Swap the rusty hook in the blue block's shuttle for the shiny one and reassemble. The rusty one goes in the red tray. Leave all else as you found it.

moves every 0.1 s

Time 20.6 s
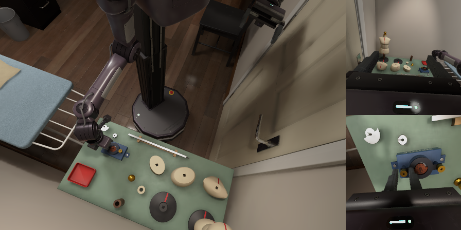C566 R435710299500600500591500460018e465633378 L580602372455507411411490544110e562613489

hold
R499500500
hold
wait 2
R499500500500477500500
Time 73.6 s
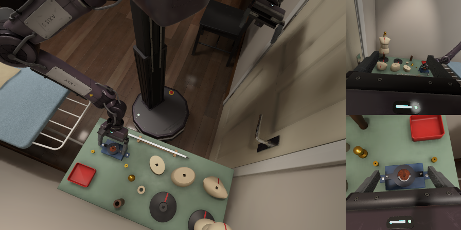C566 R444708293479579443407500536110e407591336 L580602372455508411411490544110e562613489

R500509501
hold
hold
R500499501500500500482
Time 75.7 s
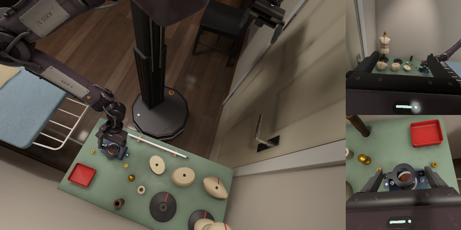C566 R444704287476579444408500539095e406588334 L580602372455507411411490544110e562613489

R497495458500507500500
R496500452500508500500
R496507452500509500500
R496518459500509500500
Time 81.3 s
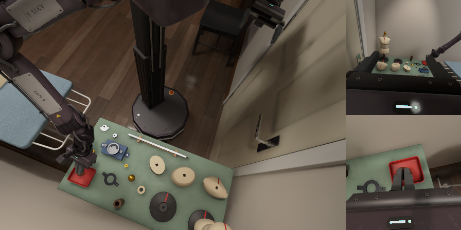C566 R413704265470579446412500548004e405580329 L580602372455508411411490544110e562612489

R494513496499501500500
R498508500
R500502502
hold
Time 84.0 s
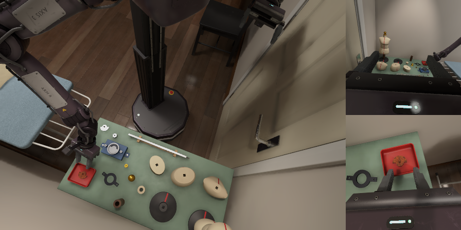C566 R415710278471579446412500547044e405584333 L580602372455508411411490544110e562612489

R515498553500497500500
R516499554500497500500
R516500553500497500500
R516500553500497500500
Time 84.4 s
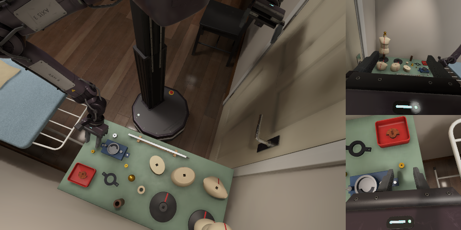C566 R421709302474579445410500543044e403583336 L580602372455507411411490544110e562612489

R516500552500497500500
R514501547500497500500
R512502540499497500500
R508507527
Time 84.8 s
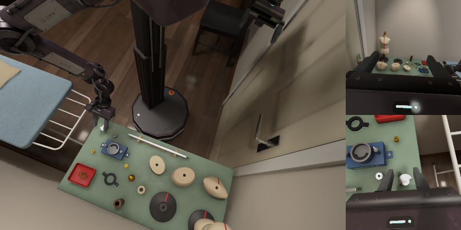C566 R426710322476579444408500539044e403590344 L580602372455507411411490544110e562612489

R504510513500499500500
R502507504
R501503501
hold
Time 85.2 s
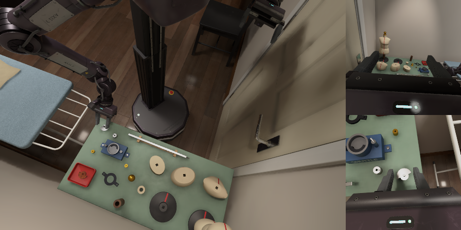C566 R427713323477579444408500538044e403593348 L580602372455508411411490544110e562612489

hold
R499506500500500500475
R499513500
R500513500
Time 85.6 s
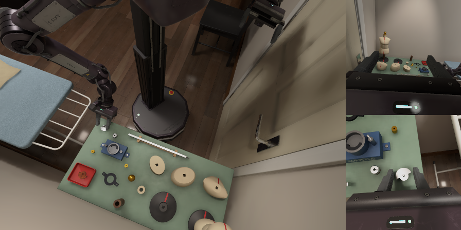C566 R427717323477579444408500538044e404595349 L580602372455507411411490544110e562612489

R500508501
R500504501
hold
hold
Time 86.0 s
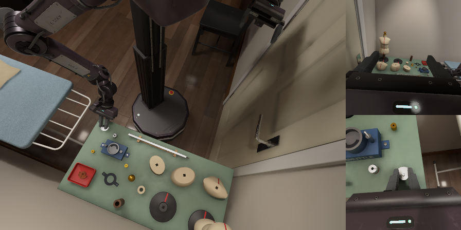C566 R427718323477580444407500538019e405597350 L580602372455507411411490544110e562612489

R500499500500500500481
hold
R500500501
hold
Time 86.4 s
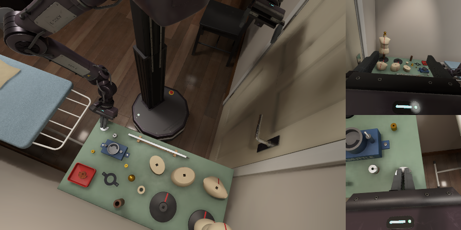C566 R427718323477579444408500538005e405597350 L580602372455507411411490544110e562612489

hold
hold
R500488500500502500500
R501475498500504500500
R505467490500506500500e491477486
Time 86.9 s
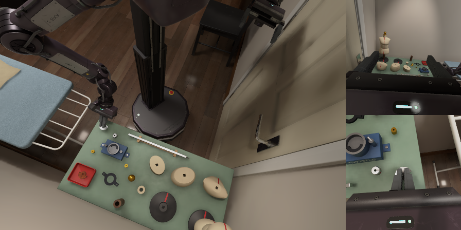C566 R427713323475580445409500541005e403593348 L580602372455507411411490544110e562612489

R510465480500509500500
R516472470500510500500
R521483461500510500500
R523493456500510500500
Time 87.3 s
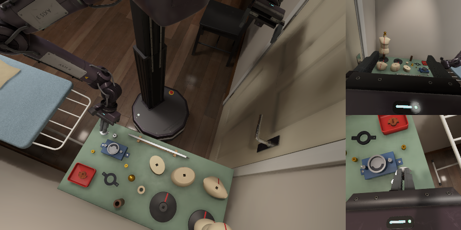C566 R434701311468580449415500553005e402586341 L580602372455507411411490544110e562613489

R522499457499509500500
R518504465499508500500
R514508475500506499500
R508511486500503499500
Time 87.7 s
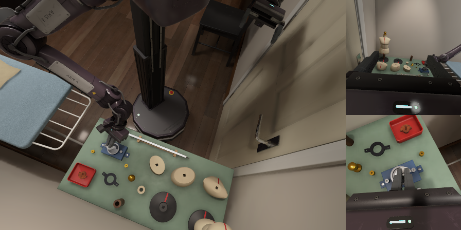C566 R442703295462579453423500564005e406596346 L580602372455508411411490544110e562613489

R503511496500501500500
R500507501
hold
hold
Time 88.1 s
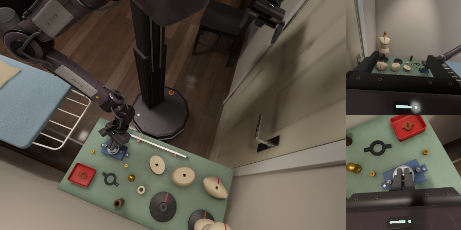C566 R443706294461580454423500564005e407599346 L580602372455508411411490544110e562613489

R500499501
R500499501500500501500
R501500501503500507500
R501500500505500512500
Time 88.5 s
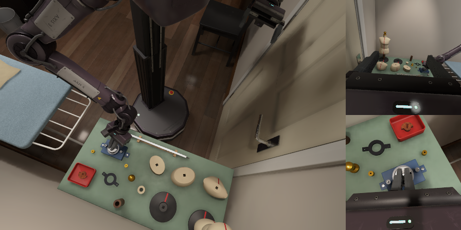C566 R443707294456578456424493564005e409600345 L580602372455507411411490544110e562613489

R501501500504500509500
R501503500
R501502501500501501500
R501501501
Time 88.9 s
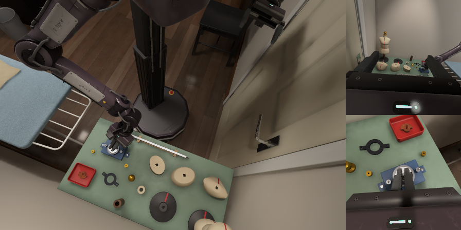C566 R444708293451576458425487564005e412604343 L580602372455508411411490544110e562613489

R500501501498500496500
R500502501497500492500
R499503501497500492500
R498503501497500493500
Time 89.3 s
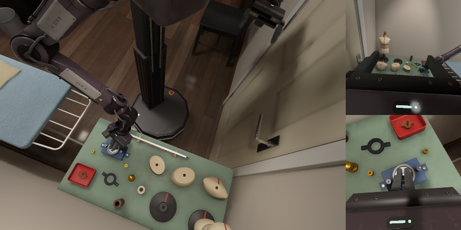C566 R444709293458579455424497565005e410602345 L580602372455507411411490544110e562613489

R499502501498500495500e496497506
R500500501499500498500
hold
hold
R499500501500500500515
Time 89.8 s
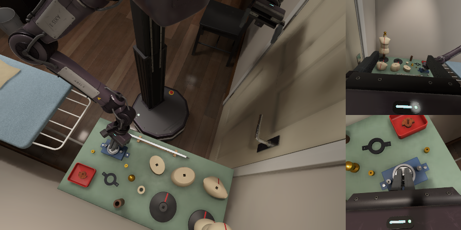C566 R444709293461580454424500565005e409601346 L580602372455507411411490544110e562613489

hold
hold
hold
hold
hold
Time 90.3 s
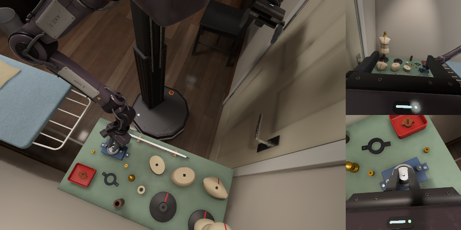C566 R443709294461580454424500565020e409601346 L580602372455507411411490544110e562613489

R500492501500500500540
R500485499500500500540
R500484494500499500540
R499487486499499500540
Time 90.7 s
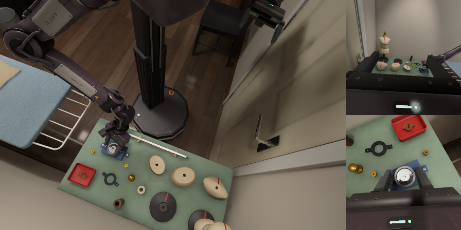C566 R444705292461580454423500564060e407599347 L580602372455507411411490544110e562613489

R497491472499498500540
R497495460500498500540
R497499453500498500540
R497503452500497500540e515519495
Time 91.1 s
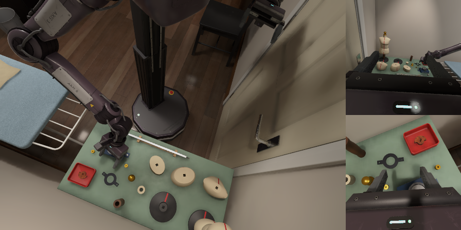C566 R443702276462579452422500562082e409602347 L580602372455507411411490544110e562613489

R497511456500497500528e519520489
R498520464499498500500e521518484
R499525478499498500500e519515486
R500526492
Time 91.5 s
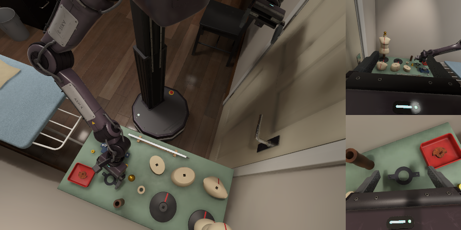C566 R443711260464579451419500559110e418610342 L580602372455508411411490544110e562613489

R500516499
R500504501
hold
R500499502500499500500
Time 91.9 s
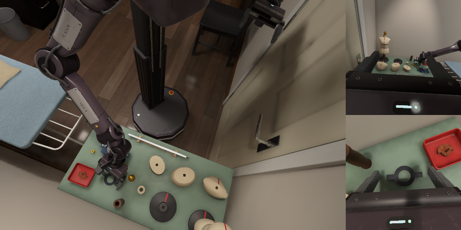C566 R443715259464579451419500559110e421612341 L580602372455508411411490544110e562613489

R500500501500499500497
R499507501
R499512501
R500511501
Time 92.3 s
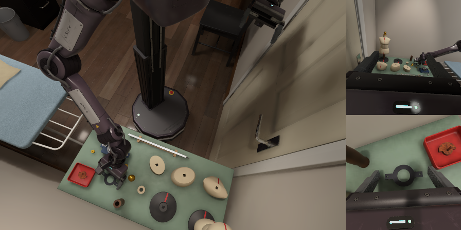C566 R442718259464579450419500558107e422613340 L580602372455508411411490544110e562613489

R500508501
R500504501
hold
hold
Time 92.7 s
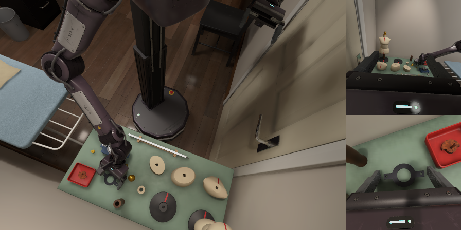C566 R442721259464579450419500558107e424615340 L580602372455508411411490544110e562613489

R500499502500500500482
hold
R499500501
hold
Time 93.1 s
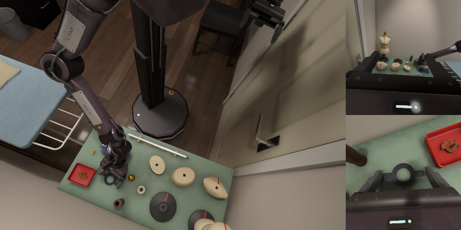C566 R442721259464579450419500558096e424615340 L580602372455508411411490544110e562613489

hold
hold
R500499501500500500493
R500499501500500500504
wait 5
R501487501500498500500
R501474504500496500500
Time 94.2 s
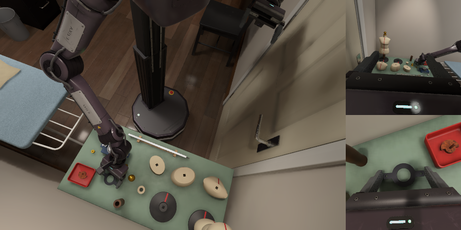C566 R443719259465579450418500557095e422613340 L580602372455508411411490544110e562613489

R500464511500495500500
R501461521500493500500
R503469534499492500500e470466510
R504480545499492500500
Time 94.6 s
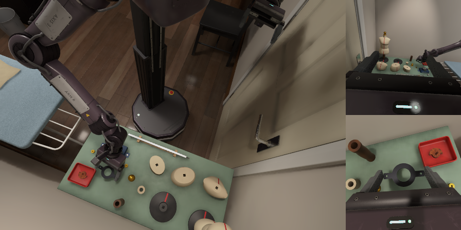C566 R443704268471579447413500549095e409600343 L580602372455507411411490545110e562613489

R504490550500492500500
R503498550500492500500
R502503542500493500500
R502505531500495500500
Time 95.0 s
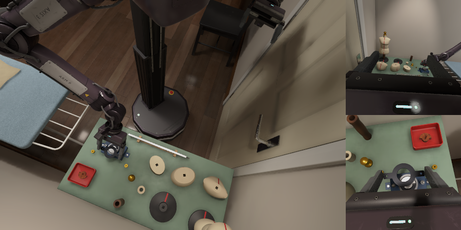C566 R444702289477579443407501538095e404590341 L580602372455507411411490544110e562613489

R501508518500497501500
R500510507
R500507501
hold
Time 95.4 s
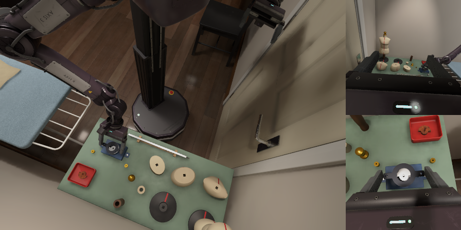C566 R444705293478579443406500535095e404592342 L580602372455508411411490544110e562613489

hold
R500499501
hold
R500501501
R500504501
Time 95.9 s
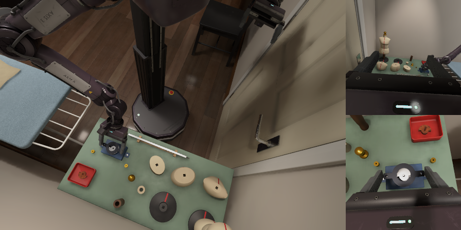C566 R444706293478579443406500535095e405592342 L580602372455508411411490544110e562613489

R500505501
R500504501
R500504501
R500504501
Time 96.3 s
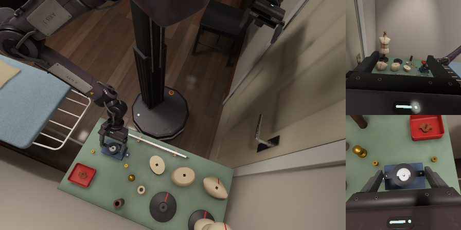C566 R444708293478579443406500535095e405595343 L580602372455508411411490544110e562613489

R500504501
R500504501
R500503501
hold
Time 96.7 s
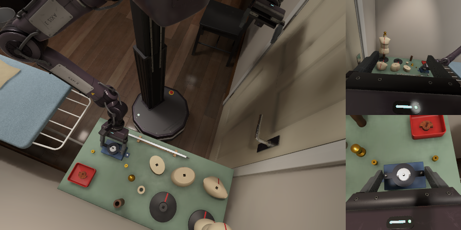C566 R444710293478579443406500535095e406596344 L580602372455507411411490544110e562613489

hold
R500500501500500500512
hold
hold
hold
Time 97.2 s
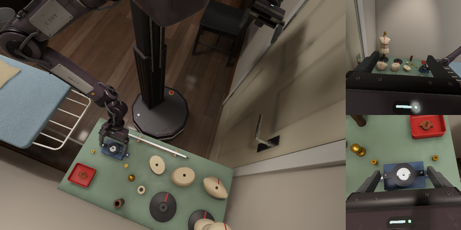C566 R444710293478579443406500535107e406596344 L580602372455507411411490544110e562613489

hold
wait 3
R499493501501500499500
R498486501503500498500
R495481501507499497500
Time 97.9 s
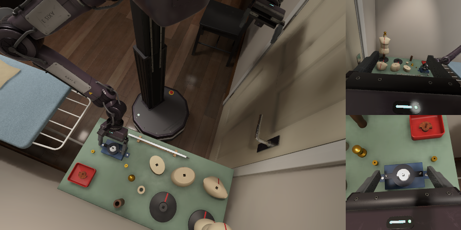C566 R444707293479581445406500535107e404592343 L580602372455507411411490544110e562613489

R492480501509498496460e487463491
R492485501508498497460
R493493501505499498460
R493496500504499499500
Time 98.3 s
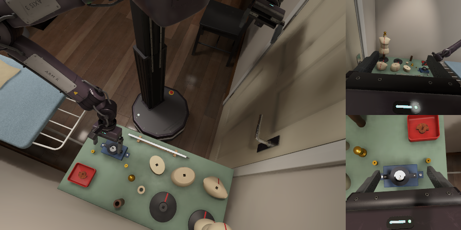C566 R440701293484587454406500533103e401580339 L580602372455507411411490544110e562613489

R493496500503499499460
R493496501503499499460
R496498501503499498460e507480471
R497498501504499498467e523467438
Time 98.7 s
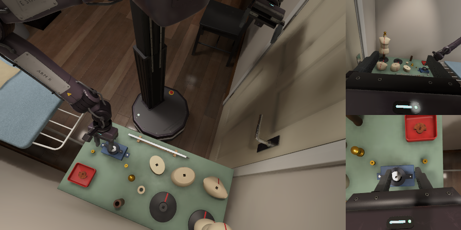C566 R438700293487590458405501531046e402573333 L580602372455507411411490544110e562613489

R490497499505499499500
R479499499509499498500e545464435
R471500498512499496500e535472461 Le500499501
R468504497513498495500e511487491
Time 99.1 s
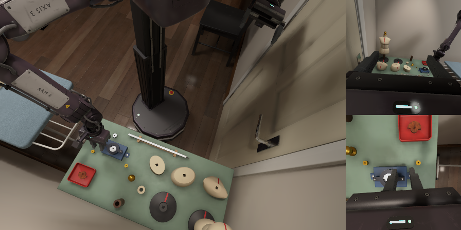C566 R430700292491595470404500529027e419559308 L580602372455508411411490544110e562612489

R468512499514497495500e489504511
R475521502515497496500
R483526502515497496500e467541545
R491526502512498496500e477548541
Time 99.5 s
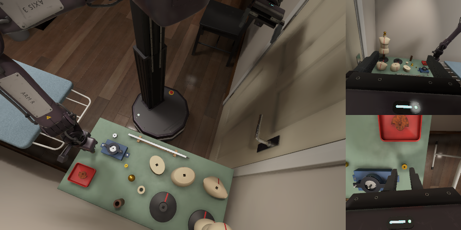C566 R418708291497600492403500525027e409568319 L579602372455508411411490544110e562612489

R501524503508499497500
R503515503505499499500
R502505502
hold
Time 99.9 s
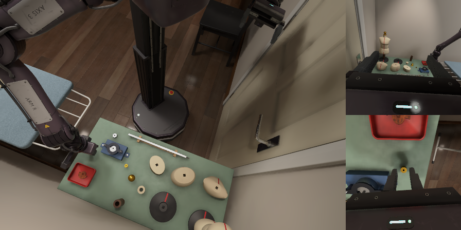C566 R419716292501600500403501524027e407580326 L580602372455508411411490544110e562613489

hold
hold
hold
R500506501500500500497
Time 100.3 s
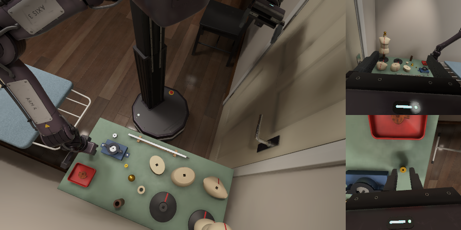C566 R418716292500600500403500524027e407580326 L580602372455508411411490544110e562613489

R500512502
R501512502
R500508502
R500504501
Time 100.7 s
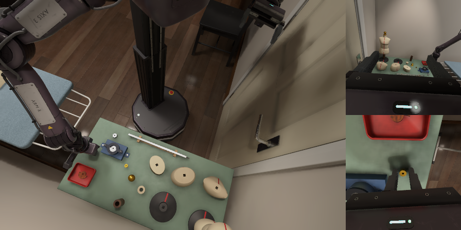C566 R418721292500600500403500524024e408586329 L580602372455508411411490544110e562613489

hold
hold
R500499501499500501486
hold
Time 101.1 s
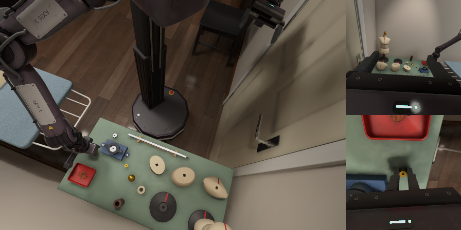C566 R418721292500600500403500524015e408587329 L580602372455508411411490544110e562613489

R500499501500500500500
hold
R500499501500500500495
hold
hold
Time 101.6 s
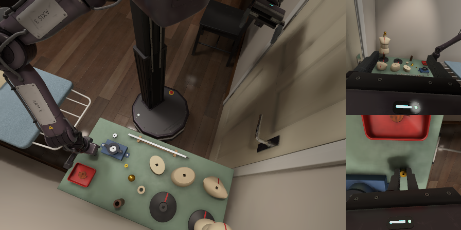C566 R418721292500600500403500524014e408587329 L580602372455508411411490544110e562613489

R500490501500493500500
R501480501500485500500
R503472502500476500500
R506468503500469500500
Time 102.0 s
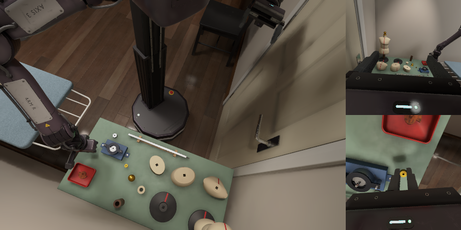C566 R419712292499600500400499496014e408577324 L580602372455508411411490544110e562613489

R511468506500465500500
R518472508500464499500
R525482510500465499500
R529492511500467500500
